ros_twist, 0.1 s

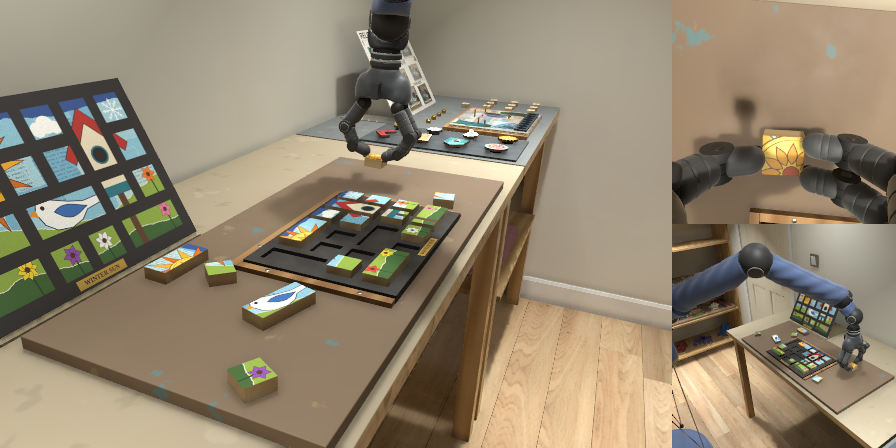R 412 -1038 872, 4 0 -100, -88 47 -3, 29, tips 0 -27 159, 15 24 160, -15 24 160. Base. Camera 594 104 1190, -8 -92 -38, -100 8 3

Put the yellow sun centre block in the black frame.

twist: {linear: {x: 0.090, y: 0.265, z: -0.002}, angular: {x: 0.13, y: -0.02, z: -1.18}}
gripper: {position: 0.014}
thumb: {thumb_x: 0.000, thumb_y: 0.000, thumb_z: 0.000}
index: {index_x: 0.000, index_y: 0.000, index_z: 0.000}
middle: {middle_x: 0.000, middle_y: 0.000, middle_z: 0.000}
cmd_vel: {linear: {x: 0.000, y: 0.000}, angular: {z: 0.00}}
